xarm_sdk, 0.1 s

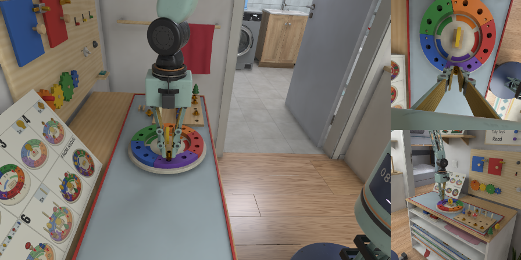R 691 -208 89, 0 0 -100, -100 0 0, 14. Base. Camera 669 435 557, -7 -85 -52, -100 5 6
arm.set_servo_cartesian([690.5, -207.6, 88.8, 179.8, 0.1, -89.9])
arm.set_gripper_position(69)
base.move(0.0, 0.0, 0.0)

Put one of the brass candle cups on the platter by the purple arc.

arm.set_servo_cartesian([691.3, -208.2, 82.8, 179.9, 0.0, -89.9])
arm.set_gripper_position(38)
base.move(-0.3, 0.0, 0.0)
